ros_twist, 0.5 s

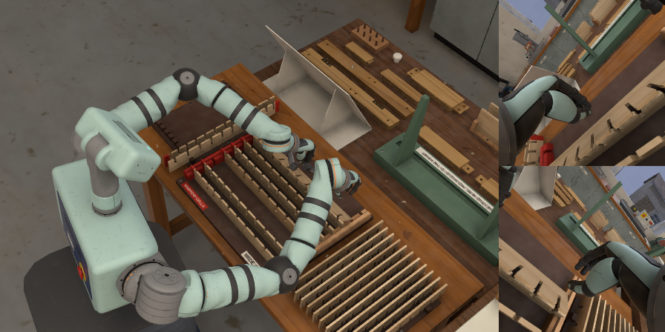R 670 -75 115, -1 0 -100, 99 17 -1, 20, tips 13 23 104, 18 55 105, 3 56 105. L 638 92 87, 4 2 -100, -98 -17 -4, 0, tips 12 -36 103, 18 -45 105, 4 -46 105. Base. Camera -51 -904 1585, 28 55 -78, 89 -46 0

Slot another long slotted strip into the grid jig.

right_twist: {linear: {x: 0.000, y: 0.000, z: 0.000}, angular: {x: 0.00, y: 0.00, z: 0.00}}
right_gripper: {position: 0.020}
right_thumb: {thumb_x: 0.000, thumb_y: 0.000, thumb_z: 0.000}
right_index: {index_x: 0.000, index_y: 0.000, index_z: 0.000}
right_middle: {middle_x: 0.000, middle_y: 0.000, middle_z: 0.000}
left_twist: {linear: {x: -0.057, y: 0.126, z: 0.024}, angular: {x: 0.20, y: -0.14, z: 0.05}}
left_gripper: {position: 0.023}
left_thumb: {thumb_x: -0.002, thumb_y: 0.032, thumb_z: 0.004}
left_index: {index_x: 0.001, index_y: -0.026, index_z: 0.003}
left_middle: {middle_x: 0.000, middle_y: -0.023, middle_z: 0.002}
cmd_vel: {linear: {x: 0.000, y: 0.000}, angular: {z: 0.000}}
